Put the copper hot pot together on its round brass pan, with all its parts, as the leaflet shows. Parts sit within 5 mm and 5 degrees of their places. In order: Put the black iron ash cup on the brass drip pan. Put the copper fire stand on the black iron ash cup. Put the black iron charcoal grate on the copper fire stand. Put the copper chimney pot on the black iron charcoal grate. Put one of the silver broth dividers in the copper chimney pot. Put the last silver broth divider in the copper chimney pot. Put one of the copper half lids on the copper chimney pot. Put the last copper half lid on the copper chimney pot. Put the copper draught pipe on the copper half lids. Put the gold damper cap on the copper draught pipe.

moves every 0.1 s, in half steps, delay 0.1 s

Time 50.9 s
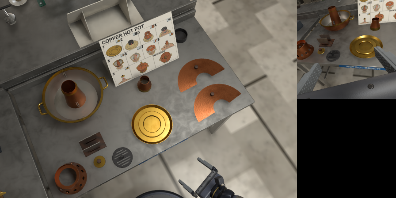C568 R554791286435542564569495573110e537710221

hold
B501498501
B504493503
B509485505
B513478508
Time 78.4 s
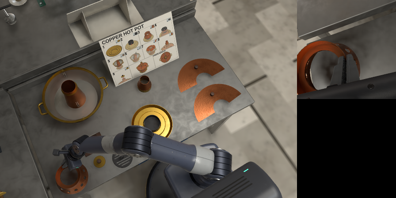C568 R415833297446580476460500592004e505725301

R591438509500514500500
R596448518500516500500
R600458530498518498500
R600466542498518498500
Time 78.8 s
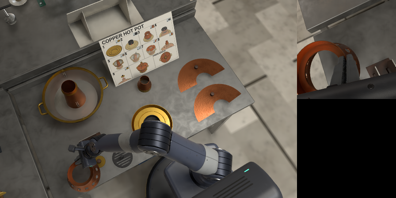C568 R432823300443580482470500595004e516712300

R598470552500520500500
R594476561500522500500
R592482566498524498500
R593484568498524498500
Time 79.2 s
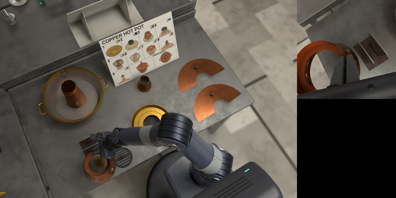C568 R456817313441580493488500599004e533699303

R591488570498524500500
R590492574500526500500
R588494574500528500500
R589498572498528500500
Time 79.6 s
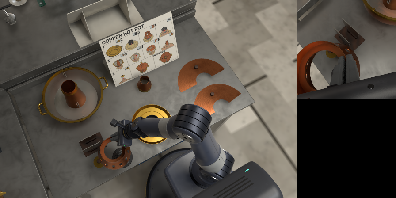C568 R473815327441581503505500600004e542695306

R591500572498528500500
R591502572500528500500
R591506570500530500500
R591508570498530500500
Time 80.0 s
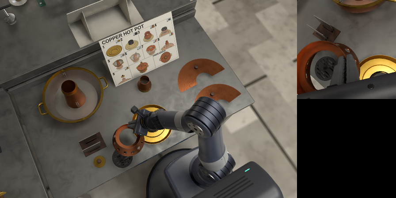C568 R495816345443580517529500596004e553692312

R593512569498530500500
R593516568500530500500
R588522564500530500500
R574532556500524500500
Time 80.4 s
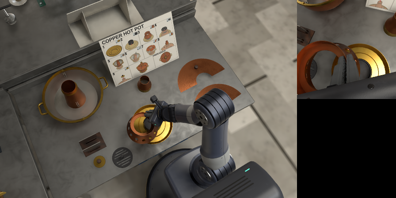C568 R515819359448580529549500587004e559693320

R559540549500518500500
R541552536500512500500
R526558522
R512556512
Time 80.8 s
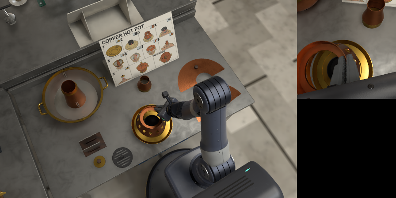C568 R525831368452581535557499582004e558700335

R505546503496500503500
R502530498
R502512498
hold
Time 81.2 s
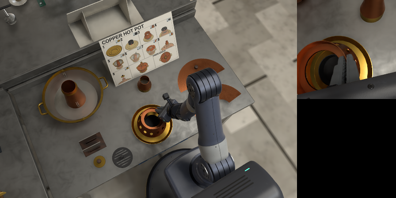C568 R525838368452581534557500582004e556707343

R500498498
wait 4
R502498498
hold
hold
R502498498
R504500497
R506502497498500500500
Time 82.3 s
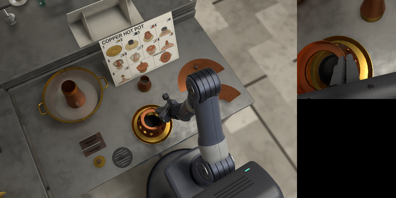C568 R525838368452581534557500582004e556707343

R506504497
R504506499
R502508500
R502508498
